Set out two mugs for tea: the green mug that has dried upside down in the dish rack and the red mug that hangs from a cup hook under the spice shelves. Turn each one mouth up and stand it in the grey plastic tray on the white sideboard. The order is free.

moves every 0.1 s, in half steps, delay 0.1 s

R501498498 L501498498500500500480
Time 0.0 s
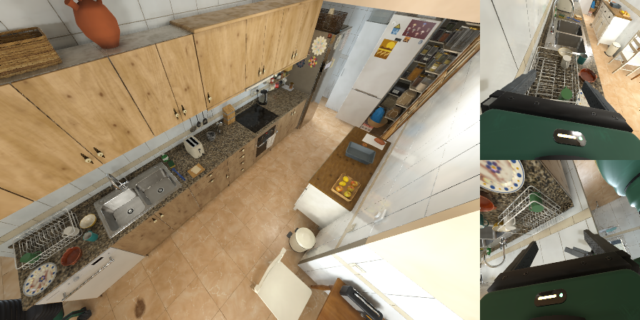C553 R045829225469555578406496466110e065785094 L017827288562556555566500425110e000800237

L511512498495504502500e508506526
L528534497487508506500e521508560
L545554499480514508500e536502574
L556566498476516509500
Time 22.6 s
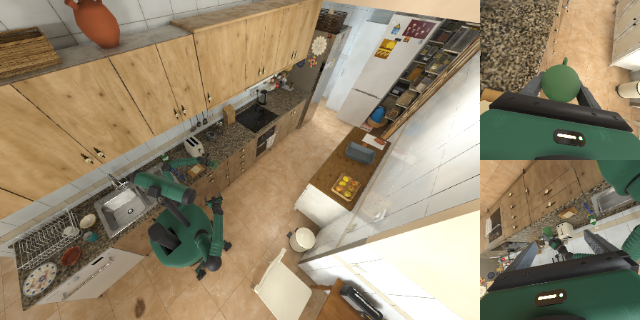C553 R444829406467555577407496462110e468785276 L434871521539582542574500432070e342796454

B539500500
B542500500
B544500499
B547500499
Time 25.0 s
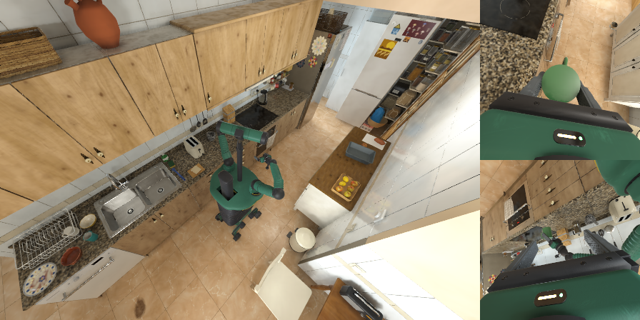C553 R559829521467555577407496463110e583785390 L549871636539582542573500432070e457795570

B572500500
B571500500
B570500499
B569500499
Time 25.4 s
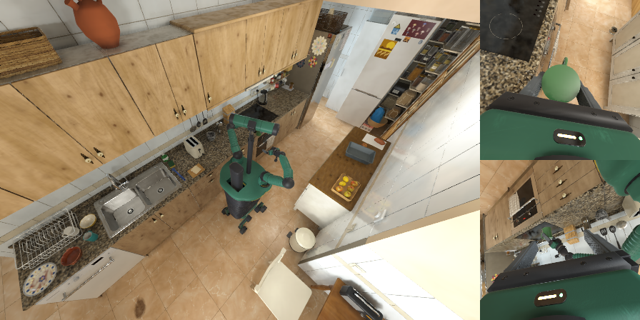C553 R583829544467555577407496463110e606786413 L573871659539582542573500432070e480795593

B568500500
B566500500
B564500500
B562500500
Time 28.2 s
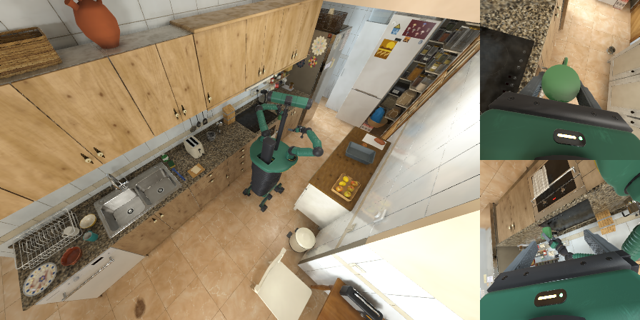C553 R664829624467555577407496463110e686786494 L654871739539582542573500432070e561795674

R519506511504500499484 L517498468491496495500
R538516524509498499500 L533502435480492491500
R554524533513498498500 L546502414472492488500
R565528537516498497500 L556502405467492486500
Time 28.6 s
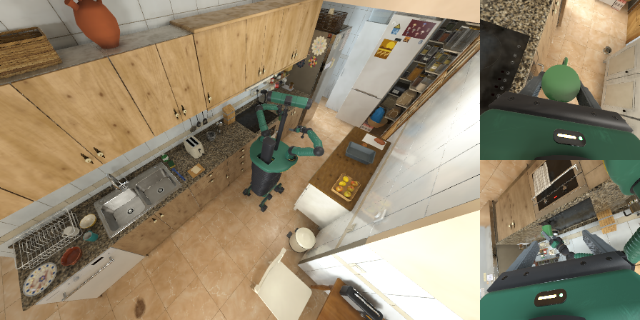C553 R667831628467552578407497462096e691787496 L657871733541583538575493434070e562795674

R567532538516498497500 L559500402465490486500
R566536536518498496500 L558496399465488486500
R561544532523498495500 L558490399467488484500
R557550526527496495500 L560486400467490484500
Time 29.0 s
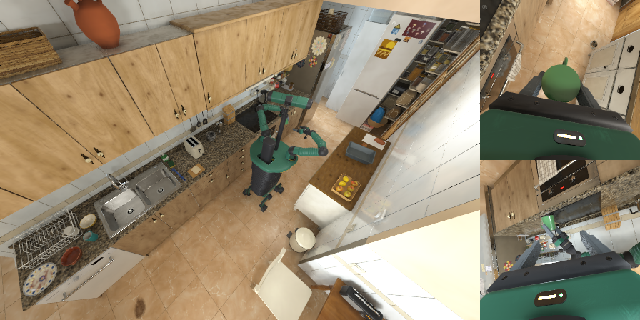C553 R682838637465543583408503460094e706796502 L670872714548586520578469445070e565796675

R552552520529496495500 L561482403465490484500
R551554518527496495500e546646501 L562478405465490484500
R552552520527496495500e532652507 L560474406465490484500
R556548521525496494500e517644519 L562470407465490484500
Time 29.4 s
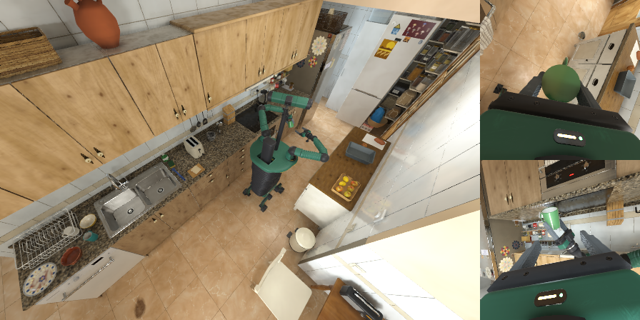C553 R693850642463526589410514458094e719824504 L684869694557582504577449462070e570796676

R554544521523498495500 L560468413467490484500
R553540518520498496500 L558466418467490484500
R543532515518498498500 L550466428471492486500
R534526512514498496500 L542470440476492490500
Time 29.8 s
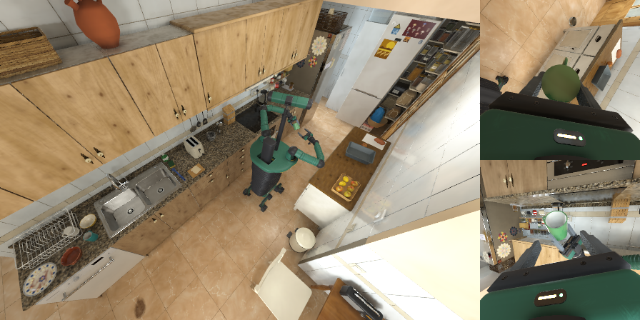C553 R706860647460510591412525459094e720854508 L698864675566574490572433482070e576797678

R525518508510498497500 L530476457482494492500
R515510505507500498500 L518482472487498494500
R508504503 L507488486
hold
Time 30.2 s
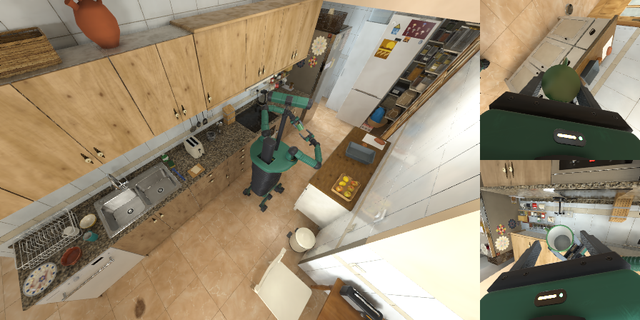C553 R712865649459503591413530460094e718865512 L706859666571568482569427495070e580798678

hold
hold
hold
hold
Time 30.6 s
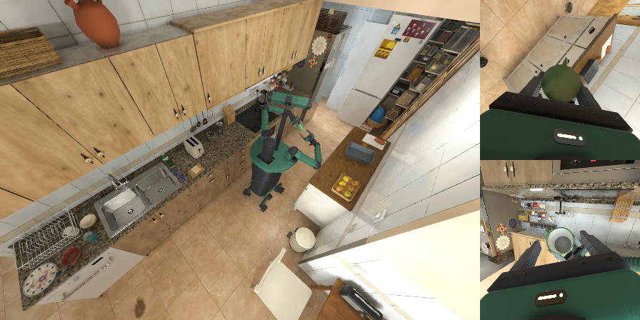C553 R712865650460503591413530461094e718866512 L706859665571568482568427495070e580798678

R496494499 L496496501
R494492498 L494496500
hold
hold
hold
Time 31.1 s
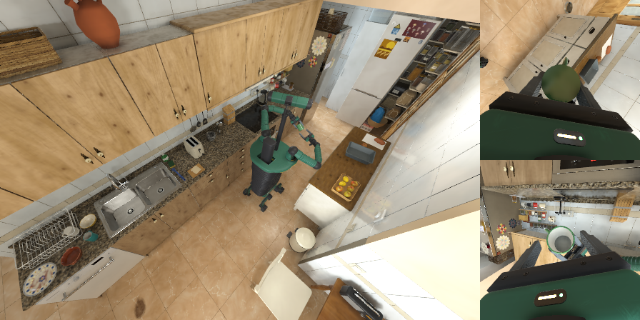C553 R712865649460503591413530461094e718865512 L706859665571568482568427495070e580798678

R486492523 L498496499
R474486546
R467482558
R468482555500500500500e518494551
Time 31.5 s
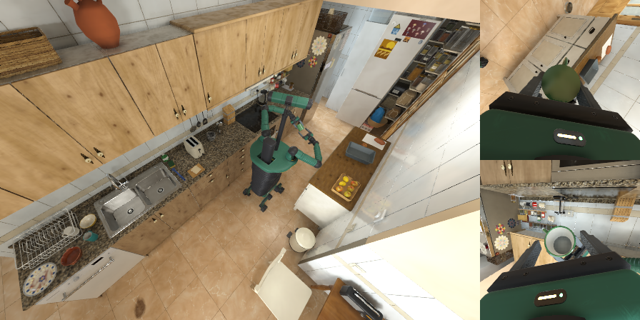C553 R709863656459503591413530460094e720864516 L706859665571568482568427495070e580798678

R472484543e513498543
R479488529e509496529
R489492513e505496516
R495496502e502500507
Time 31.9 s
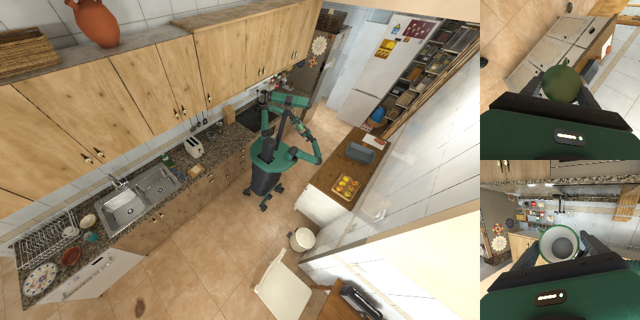C553 R704861664459503591413530460094e723862524 L706859665571568482568427495070e580798678

Re501500503
R497496497500500500460
R496496499500500500460
R498498499500500500460
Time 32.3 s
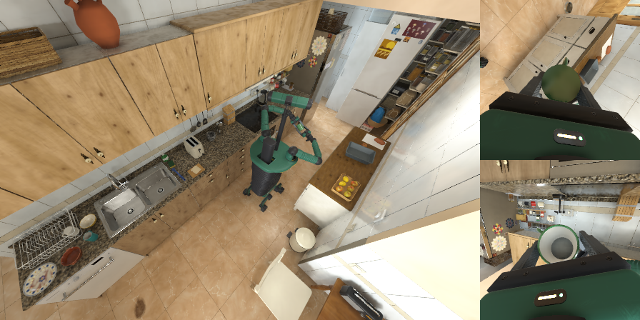C553 R704861665459503591413529460083e724862524 L706859665571568482568427495070e580798678

R498498499500500500460
R497498497501500498490
R497498497501500498490
R496498499500500500490
L498494499498498499500
hold
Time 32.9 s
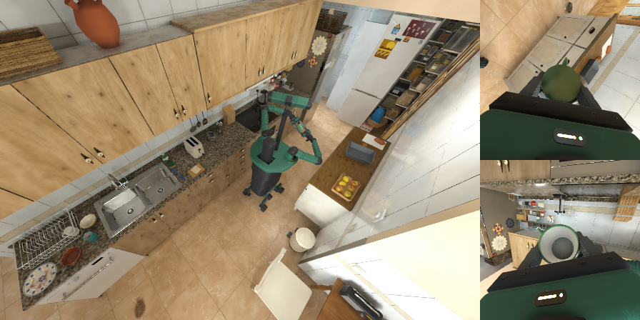C553 R704861665459503591413529461073e724862525 L705859665571568482568427495070e580798678

hold
hold
hold
L498496499501498498524
hold
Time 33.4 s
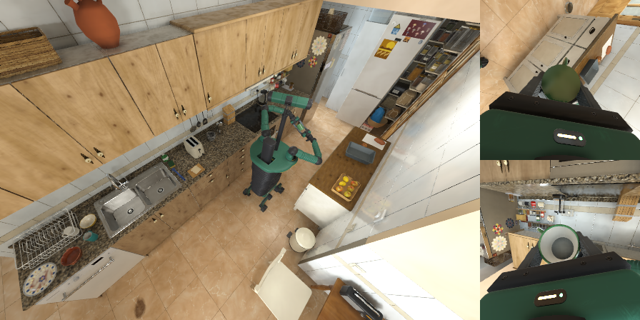C553 R704861665459503591413529460073e724862525 L706859665571568482568427495070e580798678

hold
R499494497
R503504486501498498500 L485484501
R512520464500498494500 L461462508
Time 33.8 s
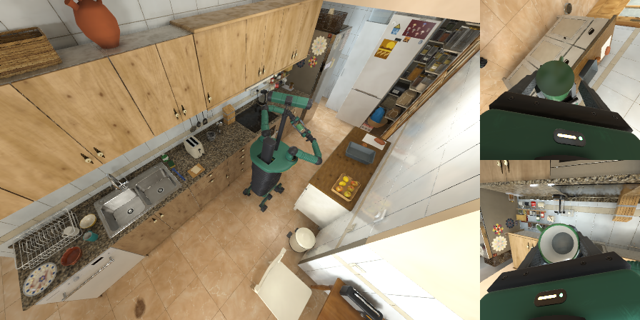C553 R704861664459503591413530460073e724862525 L705859665572568483568427496094e580797678

R507530456496494486500 L439448517499502502504
R486526466493490477500 L420446523502502505500
R471522479491486470500 L412472533504504512500
R465522486493486466500 L412518546509506524500
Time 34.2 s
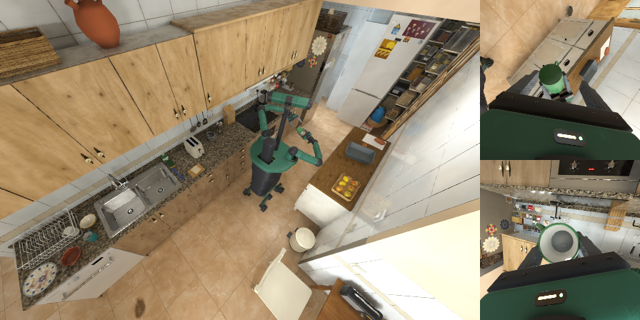C553 R704868657455511589420539455072e723861519 L692849669570570484570429494098e568797676

R467522484493486466500 L416552553512508532500
R472522482491486465500 L420564555514510534500
R476522479490486467500e509452503 L418564552515510535500
R480520478492486468500 L418564552515508537500
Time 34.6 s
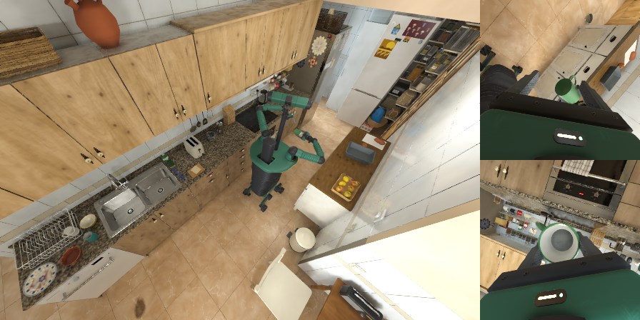C553 R698873654451528583438555444072e725850519 L675860681552584486583446484098e562798675

R483518477492486468500 L417564552515508537500
R487520476492486468500 L416564553515508535500
R491520478493486466500 L416562553515508535500
R493518477493486466500 L415556551515508535500
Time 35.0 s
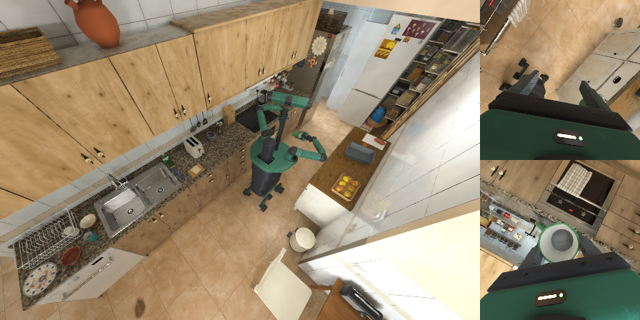C553 R695879649452545576459564436072e726840520 L657874692529596493592470475098e563796675

R498516476492488468500 L412550548515510537500
R502514475492488468500 L408544545513510536500
R507512475490486467500e496448511 L405536541513512536500
R508510475490486467500e494450511 L402530538511512536500
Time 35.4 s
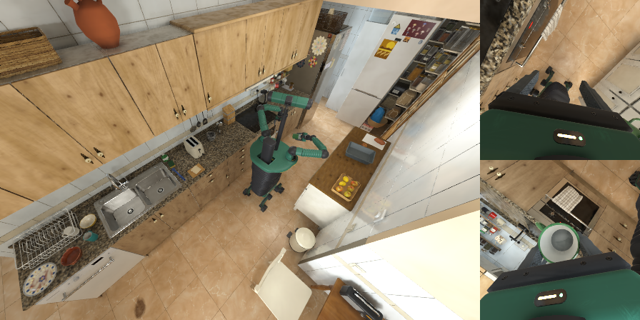C553 R695883645458559569479568430072e726827521 L642884701507600500594493468098e566795675

R512508477493486466500e492452510 L401524536511512536500
R515506475493486466500 L400516533509514535500
R517504474492486468500 L397508528508514537500
R521502476492488468500 L394502525507514536500
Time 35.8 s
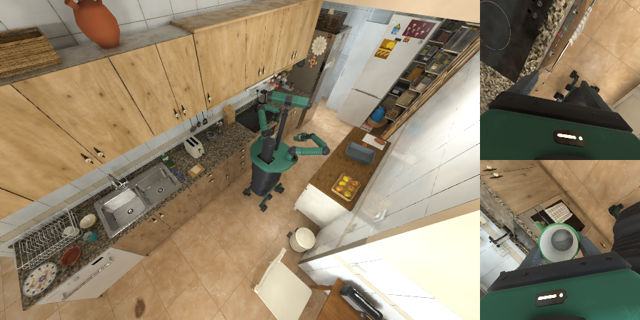C553 R698886639469574560507565424072e724816523 L618890709479598508588522458098e566794674

R523498476492488468500 L393494522505516535500e496494494
R524494479492486468500 L392488518505516535500e492492493
R526492479493486466500 L391482515505516535500
R529488478491486465500 L390474513502516537500
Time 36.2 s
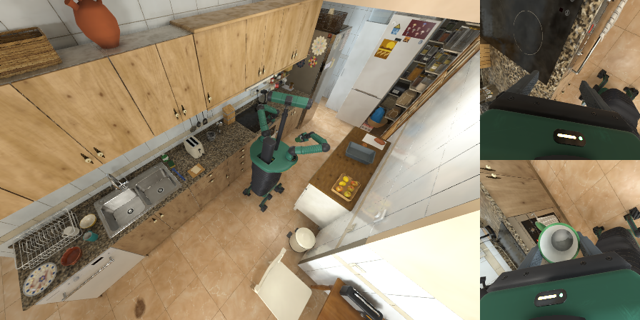C553 R704886635483583553530556423072e720805524 L596890714457589515574544450098e565792672

R531486479490488467500e478460509 L387468508500516536500
R534482482492488468500 L386464505500516536500
R536478483493486466500 L389462504498516535500
R536474483493486466500 L389460504499516534500
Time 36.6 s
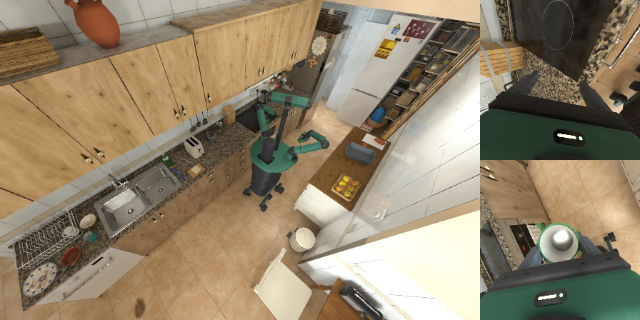C553 R711883631500588547550541424072e715795526 L572883716438575521554561442098e562787667

R535470485492488468500 L389460504499516534500e483480475
R535466485492488468500 L391460504498516535500e482484479
R536464487492486468500 L392460505500516536500e484486480
R536464489492486468500 L395460504501516534500e484486478
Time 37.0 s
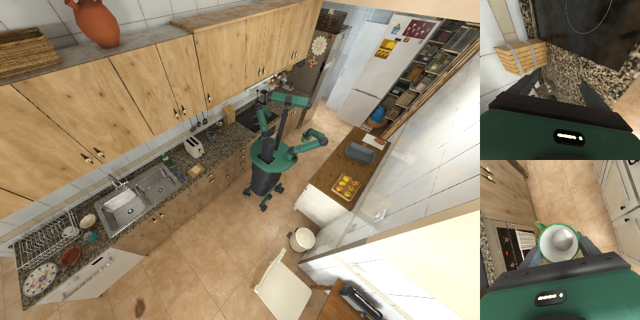C553 R719878628518589543566522428072e709786528 L549876717424558528530570435098e558782661

R533464490493488470500 L406462503500514530500
R527468490495490473500 L418468504499512527500
R522474491495494479500 L436474501499510521500
R515480493496496486500 L456480500499508515500
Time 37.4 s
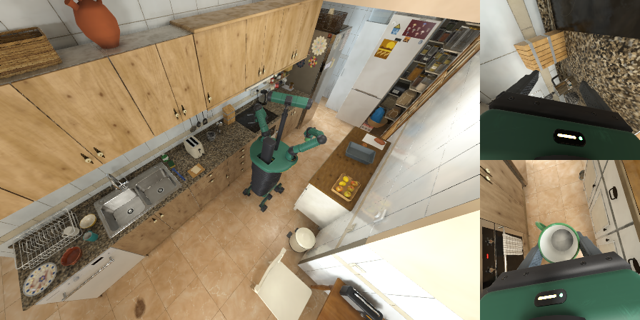C553 R726871627533585541575503433072e703780528 L530869718417542536508574433098e555779657

R510486495499496491500 L475486500501504509500
Re501502498
L497496497
hold
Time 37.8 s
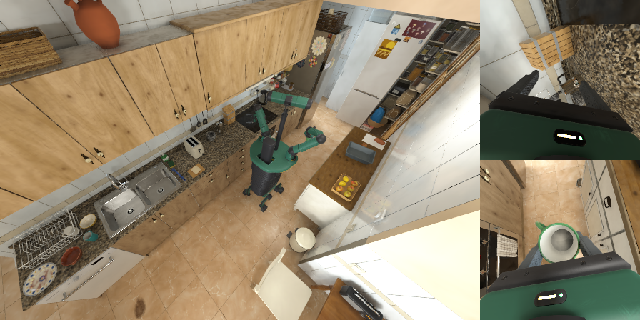C553 R728870626536584540576499435072e701778528 L525867718415537538502574433098e555779655

hold
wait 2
R499496496 L502496494
hold
L501496496
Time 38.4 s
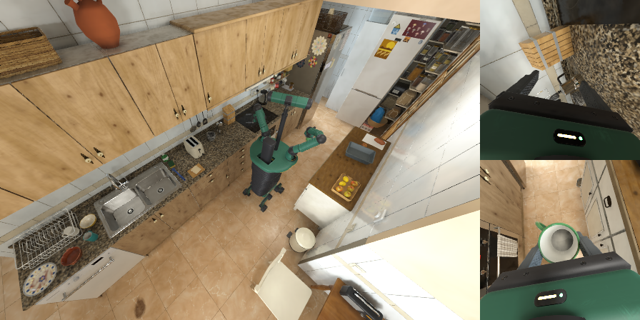C553 R728870626536584541576499435072e701778528 L525867718415537538502574433098e555779655

hold
hold
B501500500
B504500500
B507501500
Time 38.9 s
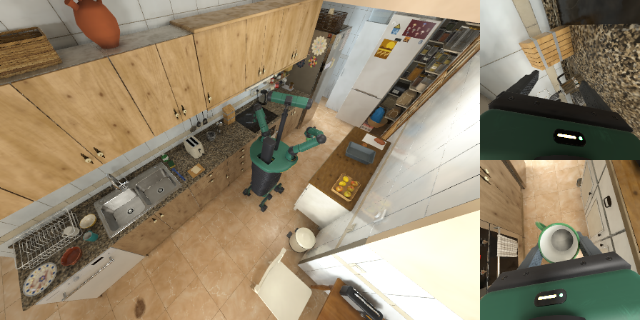C553 R728869626536584541576499435072e701778528 L525867718415537538502574433098e555779655

B511501500
B515501500
B518502500
B521502500
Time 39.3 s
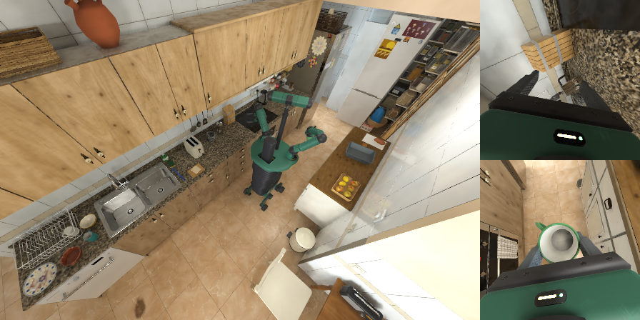C553 R731869630536584541576499435072e704778532 L528867722415537538502574433098e558779659

B525502500
B529503501
B533504501
B536503500
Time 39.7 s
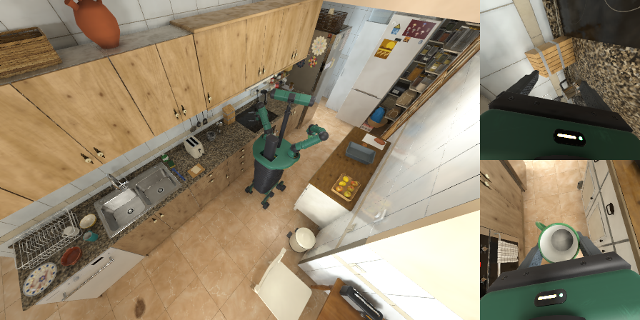C553 R738869639536584541576499435072e711778541 L535867730415537538502574433098e565779667

B539503500
B542504500
B545505500
B547505501
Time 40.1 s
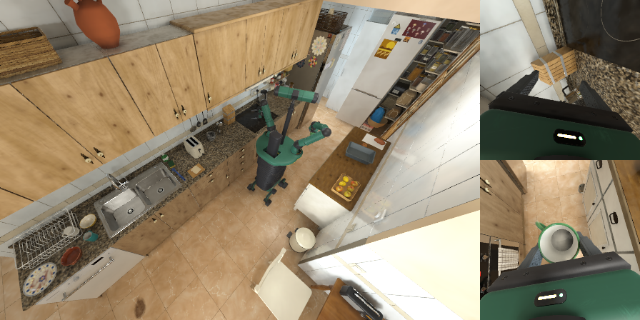C553 R749870652536584541576499435072e723778554 L547867744415537538502574433098e576779681

B550505501
B553505500
B556505500
B558505500
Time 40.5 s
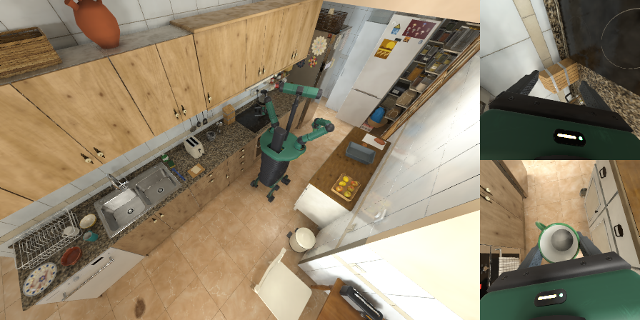C553 R763869670536584541576499435072e737778572 L561867761415537538502574433098e590779698

B561506500
B563506501
B564506501
B566506500
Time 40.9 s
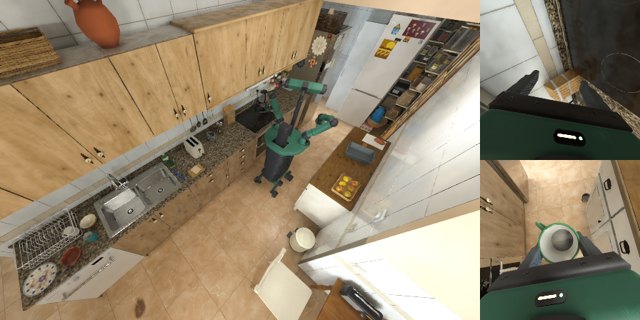C553 R781870691536584541576499435072e754778593 L578867782415537538502574433098e608779719

B568507500
B569507501
B570507501
B571507501
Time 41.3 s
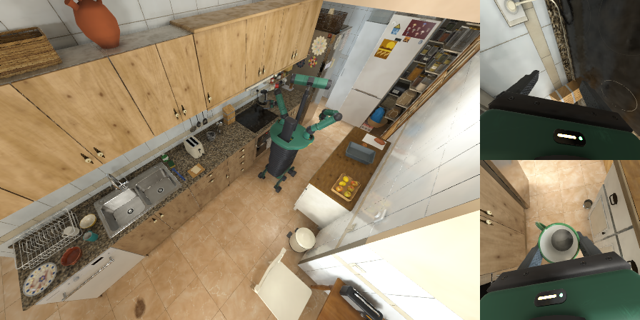C553 R800870715536584541576499435072e774778617 L597867805415537538503574433098e627779743

B571507500
B572507500
B573507501
B574507501
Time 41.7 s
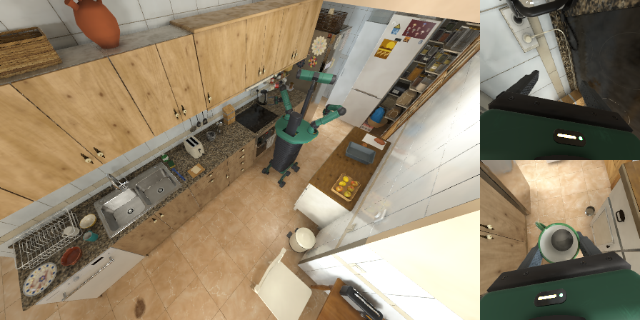C553 R818870737536584541576499435072e794778642 L615867827415537538503574433098e647779768

B574507500
B573507500
B572507501
B572507501
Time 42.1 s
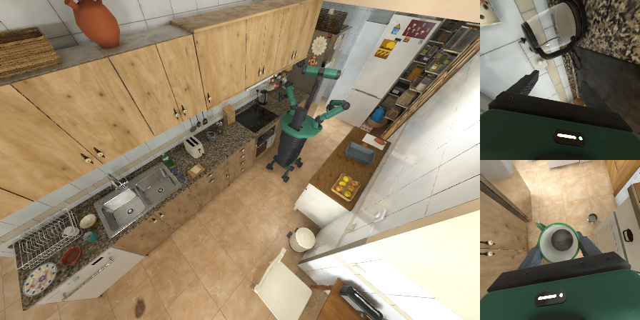C553 R842870766536584541577499436072e816778668 L639867856415537537503574433098e668779793

B572507500
B571507500
B570506501
B569506501
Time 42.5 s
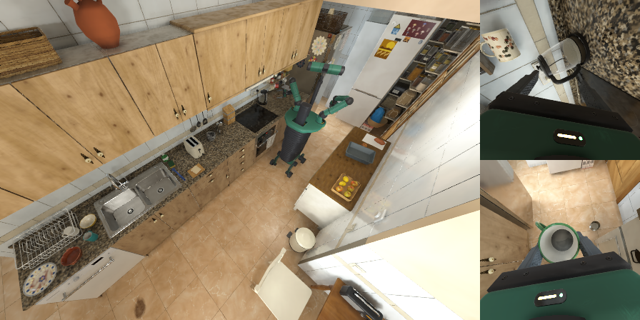C553 R862870792536584541577499436072e836778693 L659867881415537537503574433098e689779818

B567507501
B565507500
B564506500
B562506501
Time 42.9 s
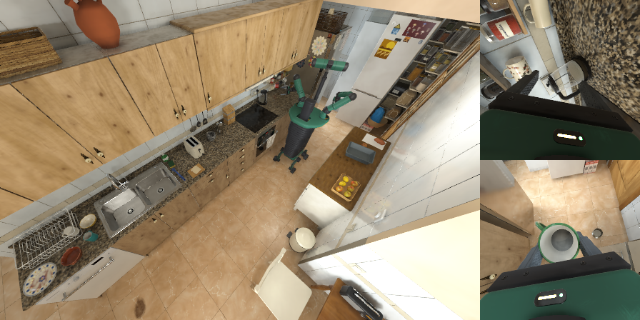C553 R881870815536584541577499436072e856778717 L678867905415537537503574433098e708779842

B560506501
B558505500
B555505500
B553505500
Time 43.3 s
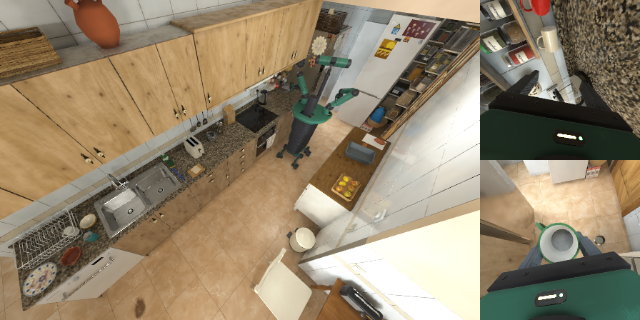C553 R898870837536584541577499436072e873778738 L695867926415537537503574433098e725779863

B550505500
B547505501
B544504501
B542504500
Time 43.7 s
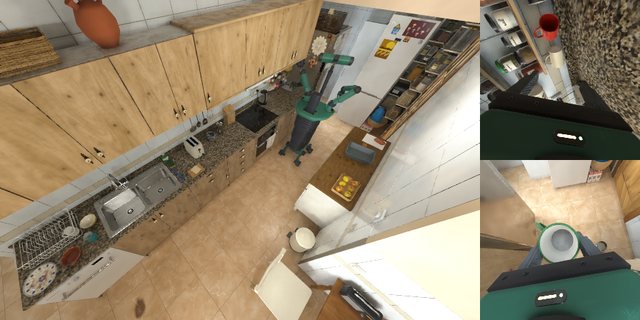C553 R913870855535584541577499436072e887778756 L709867944415537537503574433098e739779881

B538504500
B535503500
B532502500
B528503500
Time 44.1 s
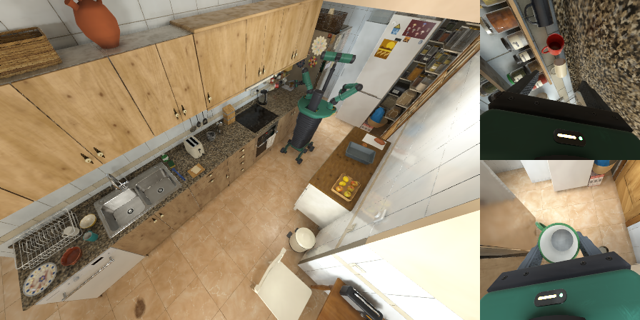C553 R924870869535584541577499436072e898778770 L720867957415537537503574433098e750779894

B524503501
B521502501
B518502500
B514501500
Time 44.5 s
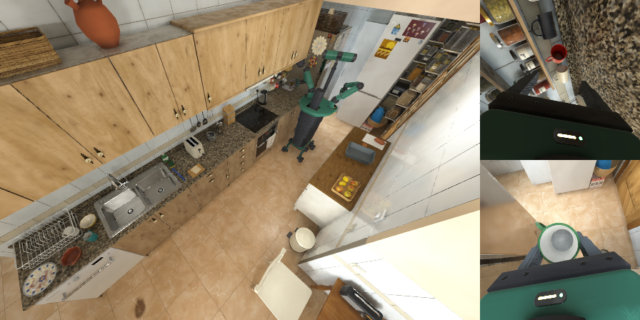C553 R931870878535584541577499436072e906778779 L727867966415537537503574433098e757779903

B510501500
B507501500
hold
hold
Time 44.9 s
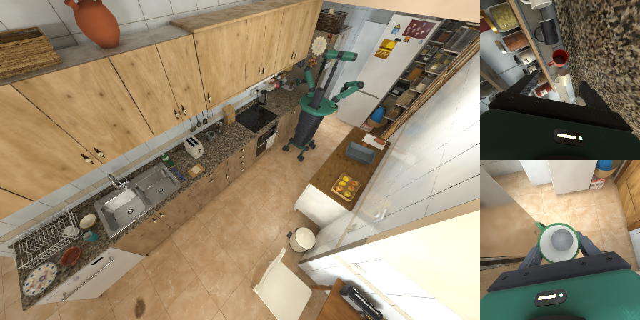C553 R934870882535584541577499436072e909778783 L730867970415537537503574433098e760779907

hold
hold
hold
hold
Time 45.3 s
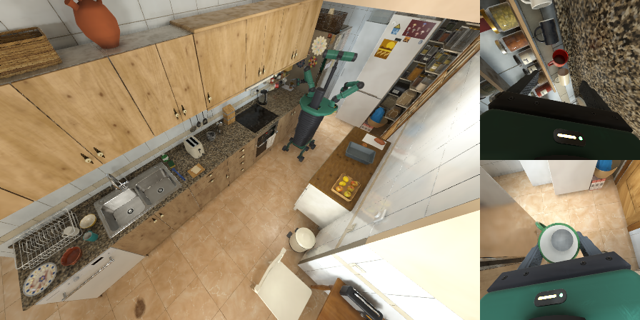C553 R934869881536584541577499436072e909778783 L730867970415537537503574433098e760779907

L473510512
L444524527
R497496497 L426536536
L418540541
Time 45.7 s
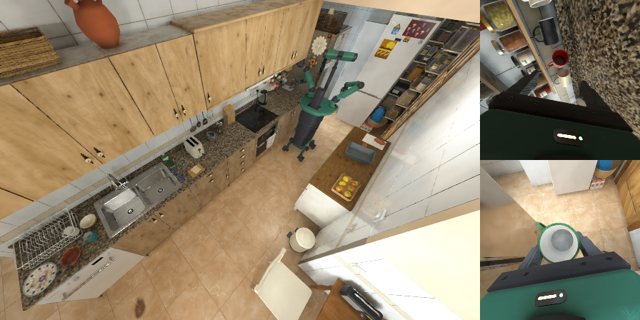C553 R934870881535584541577499436072e909778783 L724870973415537537503574433098e758781909

L413542544500502500500e456550518
L415540545e456552518
L415538543501502503500e460552518
L420536542
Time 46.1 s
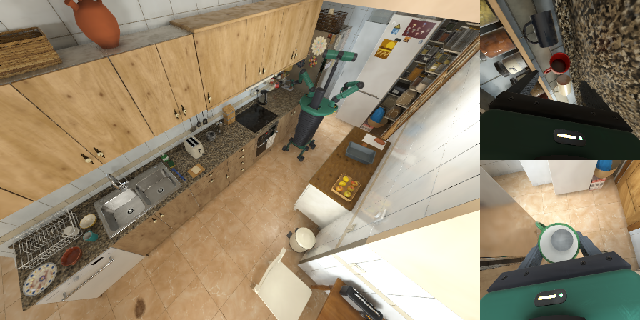C553 R934870882535584541577499436072e909778783 L706879982414537536504574433098e749791913

L429534535
L442526528
L457518519
L473510512
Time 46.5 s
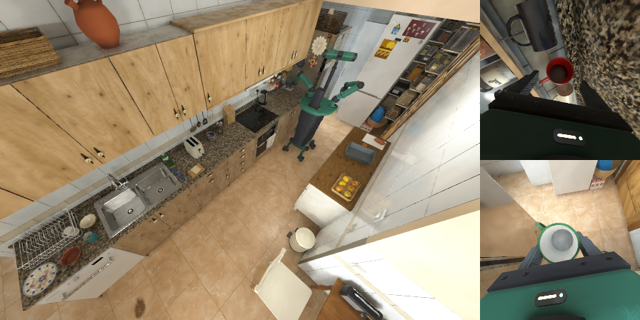C553 R934870882535584541577499436072e909778783 L691887991414536536502574433098e743802917

L486502504
hold
L499496497
hold
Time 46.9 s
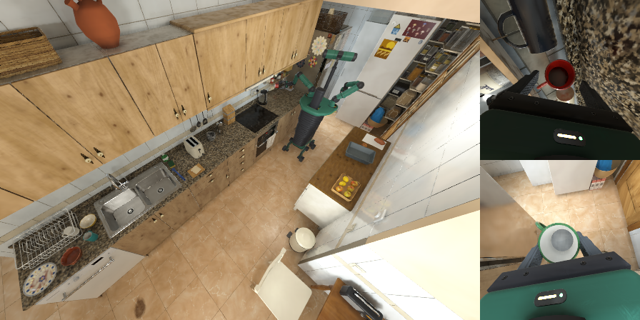C553 R934870882535584541577499436072e909778783 L687889993414536537502574433098e742804917

L496498499
L481504506500502500500
L461512516500504500500
L452518522501506498500
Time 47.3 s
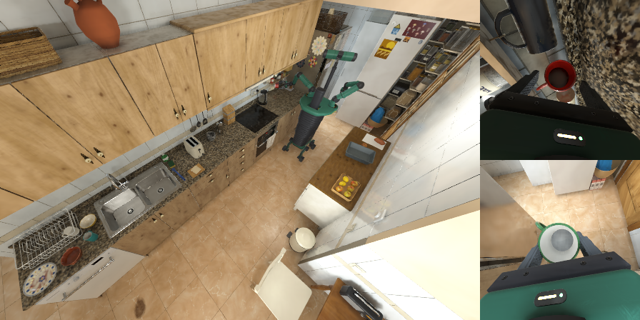C553 R934870882535584541577499436072e909778783 L684890994415536538502574433098e742805918

L453516520
L461514514500504500500e484530499
L473508512
L485502506
